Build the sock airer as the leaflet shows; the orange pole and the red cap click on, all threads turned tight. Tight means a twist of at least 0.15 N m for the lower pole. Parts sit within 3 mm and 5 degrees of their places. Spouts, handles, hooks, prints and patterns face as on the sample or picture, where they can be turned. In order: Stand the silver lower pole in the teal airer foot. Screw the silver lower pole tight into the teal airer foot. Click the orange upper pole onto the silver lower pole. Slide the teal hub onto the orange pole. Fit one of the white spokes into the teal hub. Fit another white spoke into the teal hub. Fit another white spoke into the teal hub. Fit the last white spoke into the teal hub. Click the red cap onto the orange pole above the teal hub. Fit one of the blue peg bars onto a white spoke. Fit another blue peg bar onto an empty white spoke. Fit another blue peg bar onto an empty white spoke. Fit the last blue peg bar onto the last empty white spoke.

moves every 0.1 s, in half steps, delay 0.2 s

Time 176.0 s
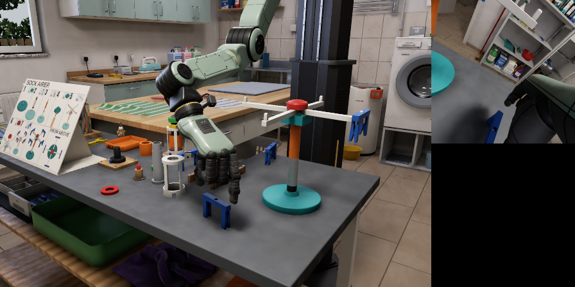C516 R500579428500600500563500422066t519498648i520615650m508552589r487548580e522503519

R500522500
R500526500
R500524500
R500516500
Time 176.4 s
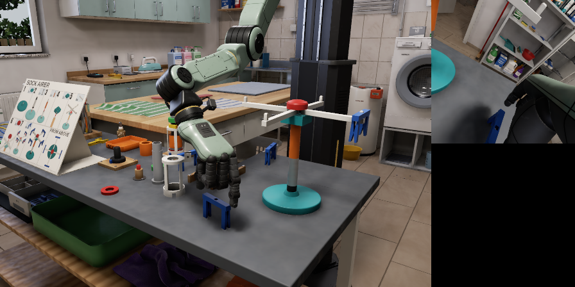C516 R500582428500600500563500422066t519498648i520615650m508552589r487548580e521502518

hold
R500502500
Rt500503500i500499500
Rt500506500i500496500
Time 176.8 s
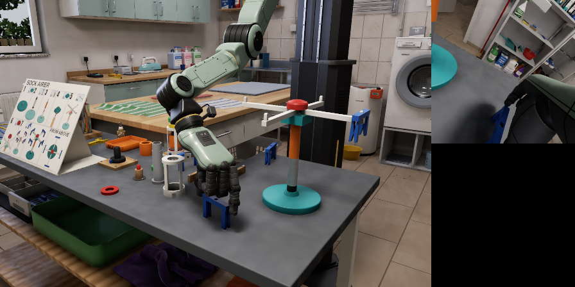C516 R500586428500600500563500422066t519498648i520615650m508552589r487548580e520501517

Rt500506500
Rt500506500i500496500
Rt500506500i500496500
Rt500505500i500496500
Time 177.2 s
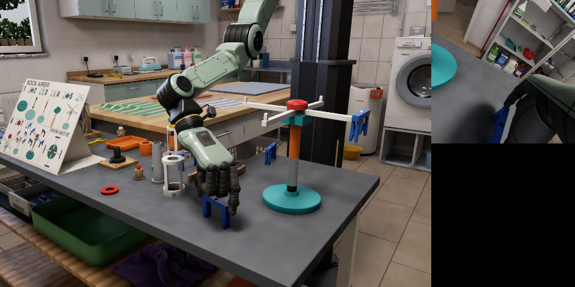C516 R500586428500600500563500422059t520504648i520611650m508552589r487548580e520501516

Rt500501500i500501500
Rt500505500i500496500m500500499r500500499
Rt500510501i500490501m500500496r500500496
Rt500513500i500486501
Rm500500496r500500496
Rt500513499i501487500m500500496r500500497
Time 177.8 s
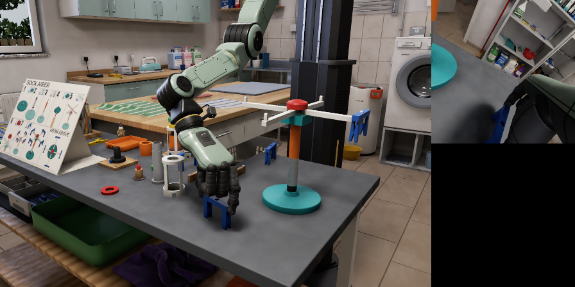C516 R500586428500600500563500422053t520508649i519609650m508552588r487548578e520501516

Rm500500496r500500497
Rt501513500m500500496r500500497
Rm500500496r500501497
R500496500
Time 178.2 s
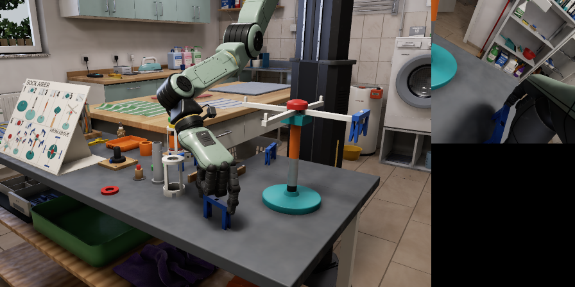C516 R500586428500600500563500422053t519508648i519608650m508552582r487548574e520501516

R500486500m500501497r500501497
R499472502
R499456502500508500500
R499442502500516500500m500501499r500502498
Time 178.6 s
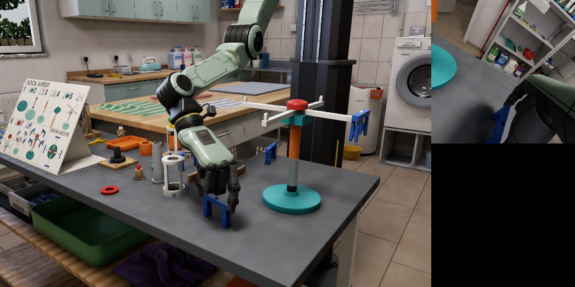C516 R500585428500600500563500422053t520508649i519608650m508553578r487549570e521501517

R500432506500520500500
R498428510500524500500
R496426511501528498500
R493422519501530498500
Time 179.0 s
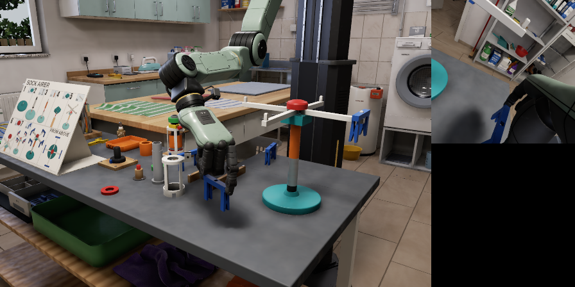C516 R500573428500600499555500416054t520508649i519608650m508554576r487551568e525507523

R489418528503532499500
R486418542502534501500
R482420555500534500500
R479430567501536498500
